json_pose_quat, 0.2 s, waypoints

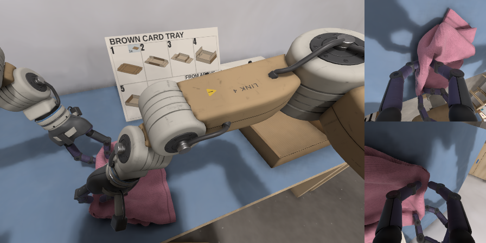R 248 201 857, -4 60 -80, -28 76 59, 12, tips 0 -15 146, 0 13 146. L 363 232 850, -5 -35 -94, 33 -89 31, 11, tips 0 15 146, 0 -13 146. Base. Head 0 45. Camera 117 3 1244, 70 0 -71, 0 -100 0
{"right": {"position": [0.248, 0.201, 0.857], "rotation": [0.027, -0.141, 0.937, 0.317], "gripper": 0.012, "thumb": [0.000, -0.015, 0.146], "index": [0.000, 0.013, 0.146]}, "left": {"position": [0.363, 0.232, 0.850], "rotation": [0.170, 0.971, 0.160, -0.053], "gripper": 0.011, "thumb": [0.000, 0.015, 0.146], "index": [0.000, -0.013, 0.146]}, "base": [0.000, 0.000, 0.000], "head": [0.002, 0.786]}

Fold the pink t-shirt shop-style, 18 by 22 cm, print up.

{"right": {"position": [0.249, 0.198, 0.863], "gripper": 0.026, "thumb": [0.000, -0.021, 0.147], "index": [0.000, 0.021, 0.147]}, "left": {"rotation": [0.168, 0.972, 0.158, -0.053], "gripper": 0.025, "thumb": [0.000, 0.021, 0.146], "index": [0.000, -0.020, 0.147]}}
